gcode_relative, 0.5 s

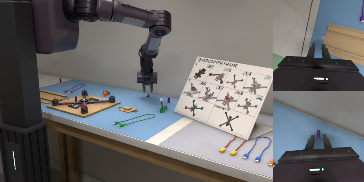R 610 -220 47, 48 18 -86, 34 -94 0, 30. L 336 456 132, 29 25 -92, 4 -97 -25, 22. Base. Camera -895 -925 494, 86 44 -26, 46 -89 -1

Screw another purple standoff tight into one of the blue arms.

T1 G91 G1 X16.0 Y6.1 Z-27.3 A0.2 B-0.3 C0.0 S29.9
T2 G91 G1 X0.3 Y0.2 Z-0.2
